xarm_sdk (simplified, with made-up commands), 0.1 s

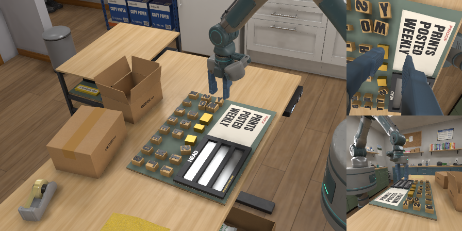R 509 -303 140, 0 1 -100, -91 42 0, 39. Base. Camera 362 856 982, 23 -75 -62, -97 -21 -10
arm.set_servo_cartesian([509.3, -302.7, 140.0, 179.8, 0.6, -114.9])
arm.set_gripper_position(372)
base.move(0.0, 0.0, 0.0)

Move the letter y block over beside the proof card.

arm.set_servo_cartesian([519.2, -338.7, 122.3, 180.0, 0.2, -108.4])
base.move(0.1, -0.1, 0.0)
